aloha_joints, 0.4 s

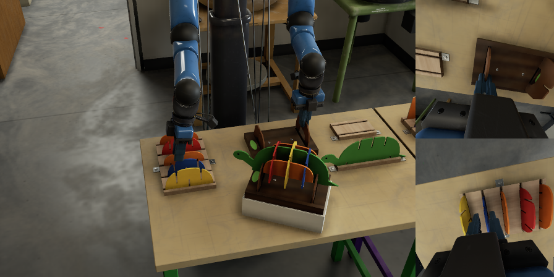R joints 8 22 72 -10 -93 82, 568 -322 101, 0 -18 -98, -100 0 0, 22. L joints -13 11 87 1 -101 13, 484 118 94, -5 0 -100, 0 -100 0, 3. Torso joints 832. Base. Camera 1673 -422 1017, -78 14 -61, 19 98 -2
[-0.232, 0.197, 1.519, 0.011, -1.767, 0.233, 0.03, 0.134, 0.392, 1.251, -0.180, -1.618, 1.425, 0.23, 0.832, 0.000, 0.000, 0.000]

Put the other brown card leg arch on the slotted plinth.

[-0.234, 0.192, 1.500, 0.007, -1.724, 0.233, 0.00, 0.134, 0.393, 1.250, -0.180, -1.617, 1.426, 0.23, 0.832, 0.000, 0.000, 0.000]
